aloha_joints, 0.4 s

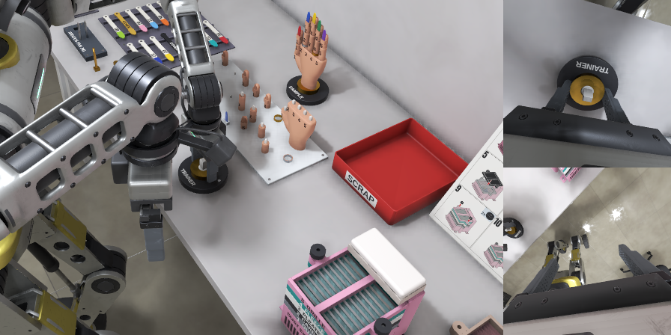R joints -6 123 37 121 -48 95 -135, 296 -274 1157, 0 0 -100, 0 -100 0, 110. L joints 91 35 -116 112 -99 66 -74, 376 125 827, 0 0 -100, -46 89 0, 57. Torso joints 408. Base. Camera 334 -767 1758, 11 68 -72, 99 -10 6
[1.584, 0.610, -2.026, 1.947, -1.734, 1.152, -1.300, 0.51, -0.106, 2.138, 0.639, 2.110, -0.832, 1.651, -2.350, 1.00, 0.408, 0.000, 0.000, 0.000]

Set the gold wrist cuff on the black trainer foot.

[1.586, 0.613, -2.025, 1.951, -1.735, 1.154, -1.299, 0.67, -0.106, 2.138, 0.639, 2.110, -0.831, 1.651, -2.350, 1.00, 0.408, 0.000, 0.000, 0.000]
